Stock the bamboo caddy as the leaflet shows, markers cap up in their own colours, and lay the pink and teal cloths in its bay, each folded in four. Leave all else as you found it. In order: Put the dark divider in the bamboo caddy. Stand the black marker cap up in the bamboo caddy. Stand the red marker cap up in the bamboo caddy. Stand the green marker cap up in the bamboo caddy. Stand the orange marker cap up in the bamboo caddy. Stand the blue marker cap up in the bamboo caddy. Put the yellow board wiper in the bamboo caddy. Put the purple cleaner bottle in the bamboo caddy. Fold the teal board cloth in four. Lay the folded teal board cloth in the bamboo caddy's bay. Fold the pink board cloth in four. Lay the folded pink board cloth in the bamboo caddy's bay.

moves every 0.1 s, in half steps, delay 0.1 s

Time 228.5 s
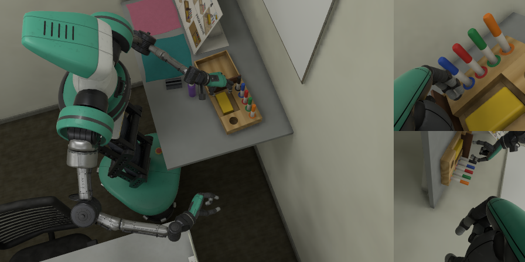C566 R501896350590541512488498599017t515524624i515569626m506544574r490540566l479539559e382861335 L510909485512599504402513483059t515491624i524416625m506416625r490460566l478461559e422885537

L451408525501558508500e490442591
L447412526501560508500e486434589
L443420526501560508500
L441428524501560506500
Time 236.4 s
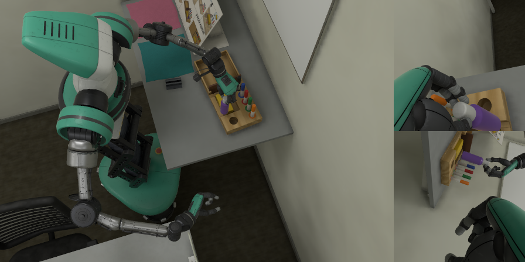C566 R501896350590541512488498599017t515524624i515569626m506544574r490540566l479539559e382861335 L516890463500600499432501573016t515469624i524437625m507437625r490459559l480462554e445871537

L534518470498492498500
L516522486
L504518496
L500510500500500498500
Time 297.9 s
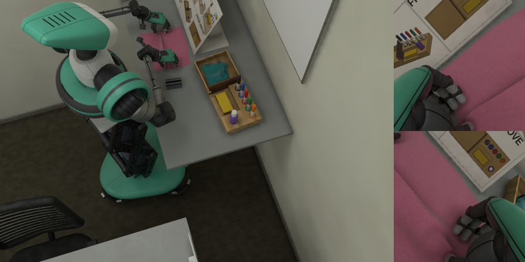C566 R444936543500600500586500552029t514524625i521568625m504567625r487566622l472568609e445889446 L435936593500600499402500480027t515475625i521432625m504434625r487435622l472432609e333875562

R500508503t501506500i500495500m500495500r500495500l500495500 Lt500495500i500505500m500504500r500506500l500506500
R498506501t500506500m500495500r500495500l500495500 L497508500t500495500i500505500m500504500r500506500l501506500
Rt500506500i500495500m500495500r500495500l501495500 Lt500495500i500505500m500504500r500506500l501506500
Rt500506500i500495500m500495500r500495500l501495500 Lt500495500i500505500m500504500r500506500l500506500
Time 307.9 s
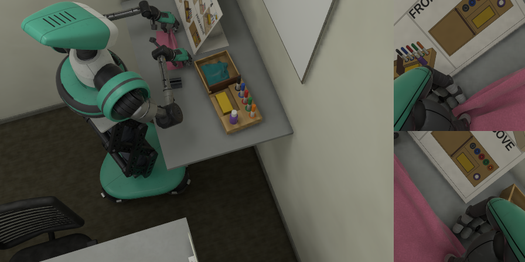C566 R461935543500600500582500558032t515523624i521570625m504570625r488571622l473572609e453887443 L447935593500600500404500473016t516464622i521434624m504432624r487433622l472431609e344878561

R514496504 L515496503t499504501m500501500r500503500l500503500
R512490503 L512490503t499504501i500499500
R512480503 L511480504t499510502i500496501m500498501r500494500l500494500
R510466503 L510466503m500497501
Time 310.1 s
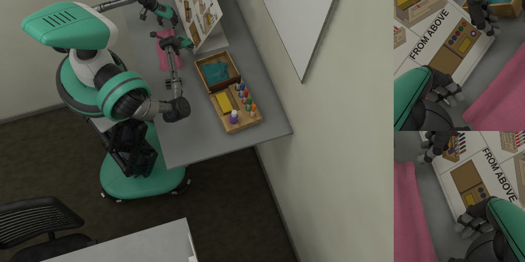C566 R462922553500600500551500586036t515521624i521572625m504572625r488573622l473574609e462880447 L444921590503600504402502520035t515478624i521428625m504428626r487427622l472426609e341871568

R487496541501446502500 L467492481502562499500
R488496543501446502500 L469496471502560499500
R488498540501446502500 L472498458502560499500
R489506537501452502500 L474502439502562499500
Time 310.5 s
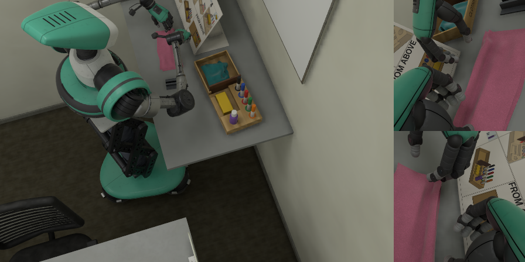C566 R460922562500600500516500599036t515521624i521572625m504572625r488573622l473574609e466875453 L438919586506600504419502558035t515478624i521428625m504428626r487427622l472426609e340868570

R490514529500460500500 L477504429503562498500
R493522521500472500500 L480514424503556498500
R497524512501482502500 L484522428502548499500
R497524505501490502500 L489528442500536500500
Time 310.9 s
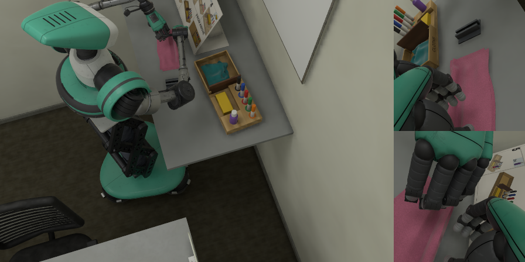C566 R459924568500600499488501599036t515521624i521572625m504572625r488573622l472574609e466871460 L433921573510599504449501586035t515478624i521428625m504428626r487427622l472426609e340868570

R498520501 L493530462500524500500
L498528481
R500504500 L498522494501504502500
hold
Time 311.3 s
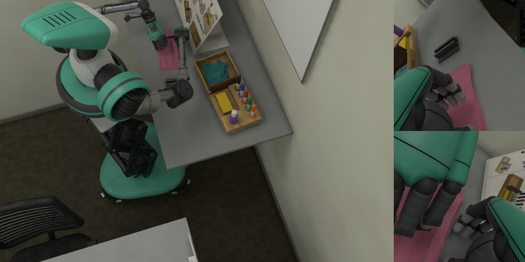C566 R458928569500600500483500599036t515521624i521572625m504572625r488573622l472574609e465871461 L432927564511599503466501594035t515478624i521428625m504428626r487427622l472426609e342871568

L500502500500500500500
hold
hold
L500502500
R496506498 L506508501
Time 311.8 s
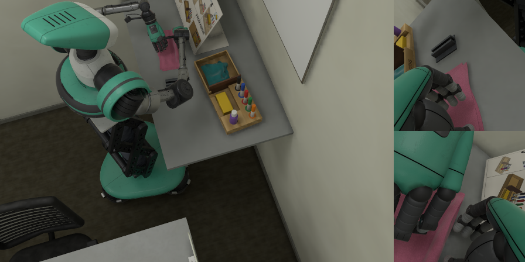C566 R458928569500600500483500599036t515521624i521572625m504572625r488573622l472574609e464871461 L432928564510599503467501594035t515478624i521428625m504428626r487427622l472426609e342871568

R490516497 L512514503
R485526497 L520522502
R482530497 L520528502
R486532496 L514532502
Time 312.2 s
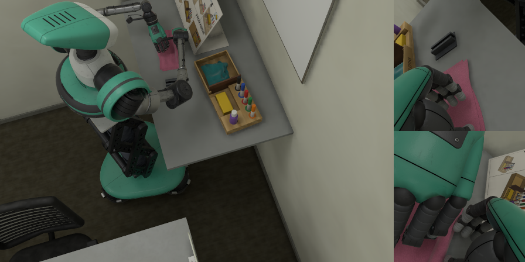C566 R457931569500600500483500599036t515521624i521572625m504572625r488573622l472574609e463872461 L434931564510599503467501594035t515478624i521428625m504428626r487427622l472426609e345872568

R493530498 L507530502
R497526500 L503526500
R499522498 L500522500
R500518497 L498518501
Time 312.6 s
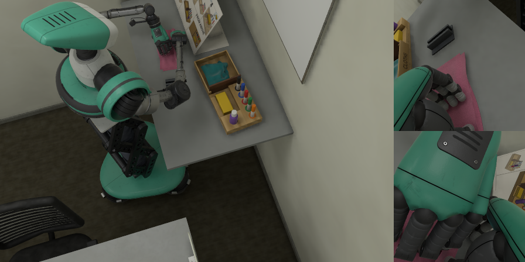C566 R455935569500600500483499599036t514520624i521571625m504572625r488573622l472574609e461873462 L436936564510599502466501594035t515479624i521429625m504428626r487427622l472426609e348874566

R502514499 L498512504i500498501
R503512500t502501500 L498510504t501499500i500497501
Ri501501500m500501500 L498508504
Rt503502501i501502501 Li500497501
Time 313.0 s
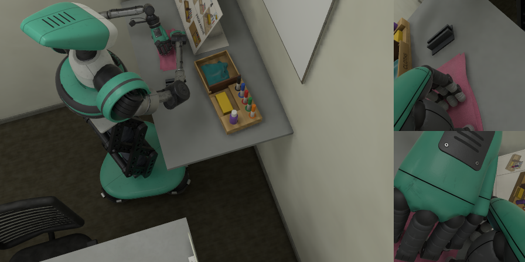C566 R455935569500600500483500599036t514520624i521571625m504572625r488573622l472574609e461873462 L436936564511599503466501594035t515479624i521429625m504428626r487427622l472426609e348874566

hold
R502510499i500502501 Lt501500500
Li501497501
Ri500502500
Rt501508499i500495500m500496500r500495500l500494500 Lt500495500i500504500m500506500r500506500l500505500
R500510497497498500500 L498508501500498503500i500505500
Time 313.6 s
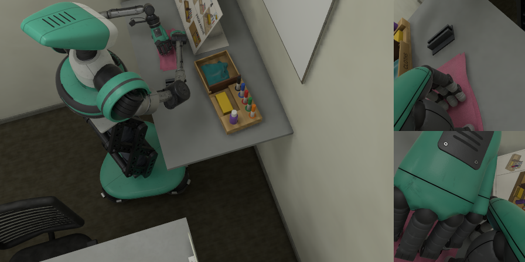C566 R455935568500600500483500599036t514521625i521572625m504573625r488573622l472574609e461873462 L436936565511599502466501594035t515478624i521429625m504428626r487428622l472426609e348874566

R502508499i500495500m500495500r500495500 L498506501i500505500m500506500r500506500l500505500
R502508499t500505500i500494500m500496500r500495500l500495500 Lt500496500i500505500m500506500r500506500l500505500
Rm500496500r500495500l500495500 Lt500496500i500505500m500506500r500506500l500505500
Rt500503500i500494500m500496500r500495500 Lt500496500i500506500m500506500r500506500l500505500
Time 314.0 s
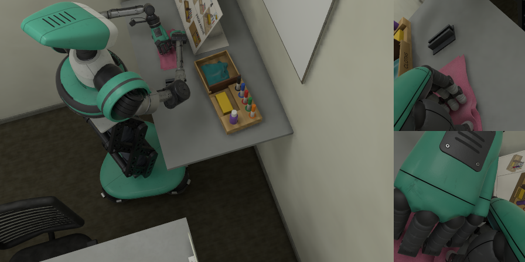C566 R454935569500600500482500598023t515528624i521566626m504567625r488566622l472567609e461873462 L436936564510599502466502594023t515473624i521433626m504436626r487436622l472433609e348874566

Rt500505500i500494500m500496500r500494500l500495500 Lt500496500i500506500m500506500r500506500l500505500
Ri500494500m500496500r500494500l500495500 Lt500496500i500506500m500506500r500506500l500505500
Rt500505500i500493500m500496501r500494500 L500506503t500495500i500506500m500506500r500506499l500505500
Rt500506499i500493499m500495500r500494500l500495500 Lt500495500i500506500m500506499r500506499l501505500
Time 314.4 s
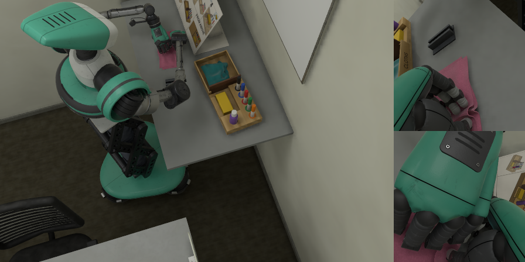C566 R454935569500600500482500598015t515531625i521561626m504562625r488559622l472561609e461873462 L436936564510599502466502594012t515469624i521440626m504443626r487443622l472439609e348874566

Rt500507499i500492499m500495500r500494500l500496500 Lt500495500i500506500m500506499r500506500l501505500
Rt500507499i500492499m500494499r500494500l500495500 L497506502500500500500t500495500i500506500m500506500r500505500l500505500
R503508498m500495500r500494500l500495500 Lt500494500i500506500m500506500r500505500l500505500
Rt500505500m500495500r500495500l500495500 Lt501493499i500507498m500505499l500505500
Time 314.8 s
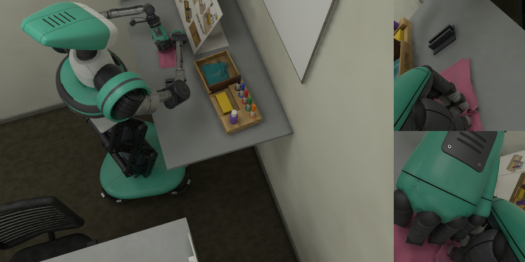C566 R454935569500600500482500598004t515536625i522554626m504556625r488551622l472555609e461873462 L436935564510599502466502594002t514465625i521446626m504449626r487450622l472445609e348874566

Rt500506500i499499499m500495500l501495500 Lt501492499i500507498l500505500
Rt499502499m500494499 Lt503481493i499511496m501507496
Rm500493499 Lt505466484i498519492m501511494
Rt500511497i500494498m500497498l500499500 Lt507455474i497526487m502515492
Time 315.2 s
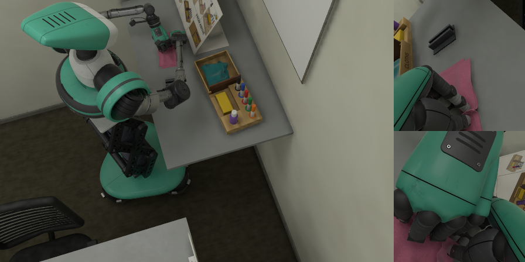C566 R454935568500600499482501598001t516537625i521554626m504552626r488547622l473550609e461873462 L436935564511599502466502594000t514464625i521449626m504450626r487453622l472451609e348874566

Rt502528490i499486495m501495497
Rt505541479i498479490m501491494
Rt506544474i498476488m501488493
Rt506544474i498475487m501487493 Lt508455474i497526487
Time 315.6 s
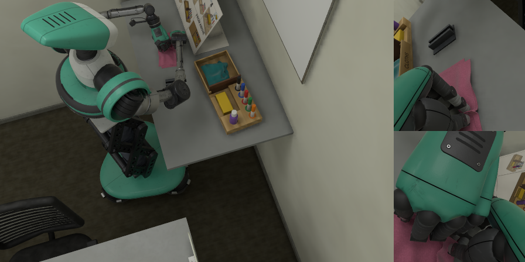C566 R455935568500600499482501598000t516539625i522554626m504552626r488547622l472549609e461873462 L436935564511599502466502594000t514463625i521450626m502451627r487453622l472451609e348874566

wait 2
Lt507454474
hold
R502506499 L497504502
R502500499 L497496502m503515491
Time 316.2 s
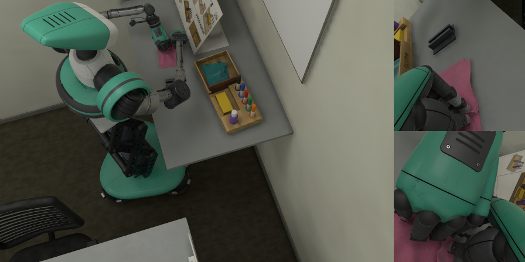C566 R454935568500600499482501598000t517540625i521554626m508552626r488547622l472549609e461873462 L436936565511599502466502594000t514463625i521450626m503451627r487453622l472451609e348874566

R504490499 L497488502
R504478499500502500500i498474487 L497474502501500502500
R503468500502502499500 L497466500
R503468500 L499466498
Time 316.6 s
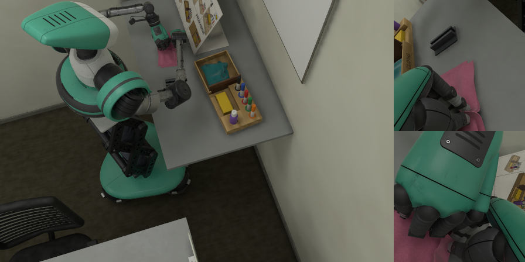C566 R455933568500600499483501598000t517541625i521554626m508552626r488547622l472549609e462873462 L436933565510599502466501594000t514462625i521449626m503450627r487453622l472451609e347874567

R502476499 L499476498
R500488500 L498488501
R500496500
hold
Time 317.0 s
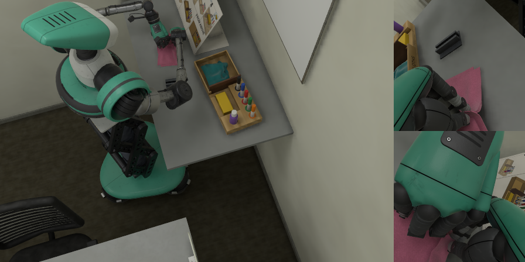C566 R455928568501600500483500599000t518541625i522554626m509552626r488547622l472549609e464872461 L436928565510599503466501594000t514462625i521449626m503450627r487453622l472451609e346872568

hold
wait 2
R502496499 L500494500
R500488500 L500488500
R501478502 L500478500
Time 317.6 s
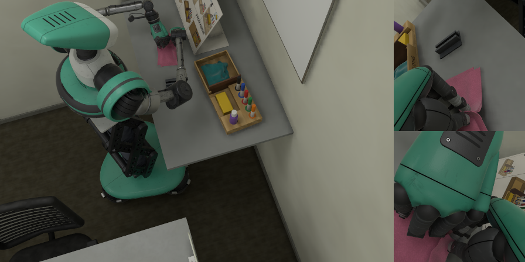C566 R455928568501600499483501599000t518541625i522554626m509552626r488547622l472549609e464872461 L436928565510599503466501594000t514462625i521449626m503450627r487453622l472451609e346872568

R501470502 L500470500
R500462500 L500462500
R500452500 L500454500
R501442502 L500444500
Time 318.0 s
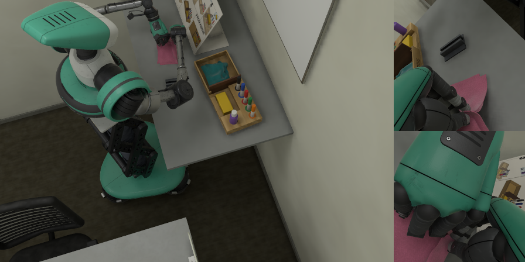C566 R455923568501600499483501599000t518541625i522554626m509552626r488547622l472549609e465871461 L436922565510599503466501594000t514462625i521449626m503450627r487453622l472451609e346871569

R503434500 L500434500
R502430499 L502428499
R503424498 L503426498
R508428494 L508430494
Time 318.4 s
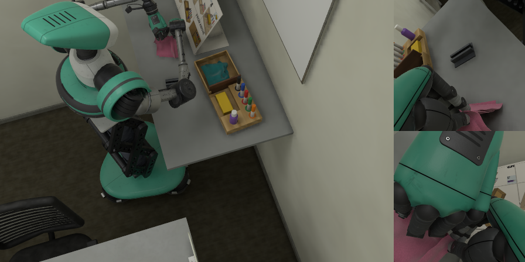C566 R455910568501600500483500599000t518541625i522554626m509552626r488547622l472549609e468868461 L436910565510599503466501594000t514462625i521449626m503450627r487453622l472451609e345868572

R515434490500498500500 L513434487500500500500
R522444485500498497500 L521444481500498497500
R527452479500498497500 L527452476501498494500
R534462473500498497500 L534464473501498494500
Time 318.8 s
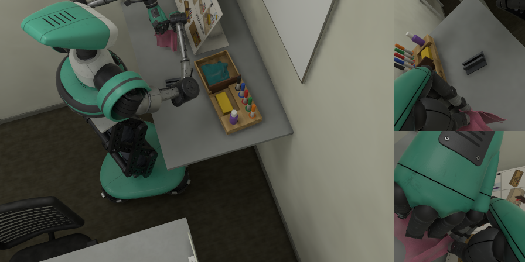C566 R457897566501600500482500598000t518541625i522554626m509552626r488547622l472549609e472864460 L438897563511599503466501594000t514462625i521449626m503450627r487453622l472451609e348865574

R541470468502496496500e529484472 L539470466502496493500
R547480463501496494500 L547480460501496492500
R553488458499496493500 L553488455503496490500
R558494454499496493500 L557494449503496490500
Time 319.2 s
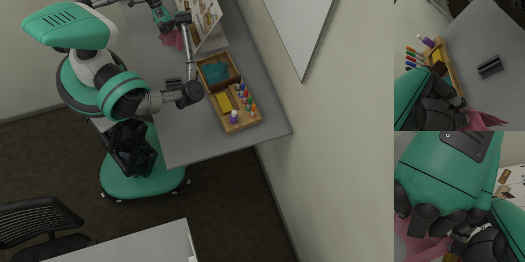C566 R465891560505600501480500598000t518541625i522554626m509552626r488547622l472549609e477862454 L446890556515599505464501593000t514462625i521449626m503450627r487453622l472451609e354866573

R561496451502494493500 L560496447501494489500
R561498451502494493500 L562498446501494489500
R561500451499494493500 L563500447501496489500
R561498451499494493500 L561500449503496488500
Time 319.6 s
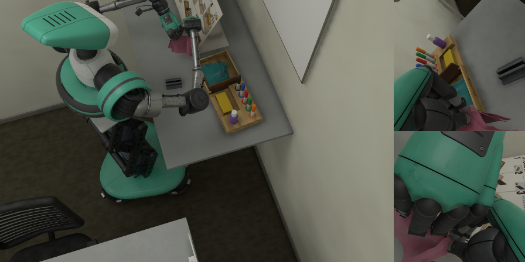C566 R476890552509600502477500597000t518541625i522554626m509552626r488547622l472549609e481861445 L456890548521598506461503592000t514462625i521449626m503450627r487453622l472451609e363869570

R563500450501496492500 L560500447503494488500
R561498451501496492500 L560498447503494488500
R561498451501494492500 L562498446501494489500
R561498451501494494500 L560500447501496489500
